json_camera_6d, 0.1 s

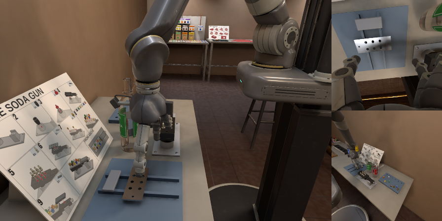R -46 111 634, -1 91 41, 21 -40 89, 146, tips 0 -86 176, 30 124 157, 0 83 178, -30 125 156. Base. Camera 451, 2 -92 -39
{"arm": {"position": [-0.046, 0.111, 0.634], "rotation": [-0.977, -0.097, 0.191, 0.214, -0.401, 0.891], "gripper": 0.146, "thumb": [0.000, -0.086, 0.176], "index": [0.030, 0.124, 0.157], "middle": [0.000, 0.083, 0.178], "ring": [-0.030, 0.125, 0.156]}, "base": [0.000, 0.000, 0.000]}

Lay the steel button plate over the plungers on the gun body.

{"arm": {"position": [-0.056, 0.128, 0.626], "rotation": [-0.990, -0.071, 0.118, 0.137, -0.397, 0.908], "gripper": 0.146, "thumb": [0.000, -0.085, 0.176], "index": [0.030, 0.124, 0.157], "middle": [0.000, 0.083, 0.178], "ring": [-0.030, 0.125, 0.156]}, "base": [0.000, 0.000, 0.000]}
